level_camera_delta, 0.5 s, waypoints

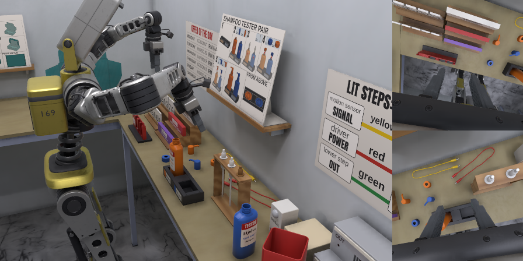R 8 525 1219, 38 91 14, 33 1 -94, 52. L -182 440 1667, 0 100 0, 41 0 -91, 48. Base. Camera 793, 0 41 91, 100 0 0

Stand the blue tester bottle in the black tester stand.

R546532364488480524498 L500501501500501500500 B499500500
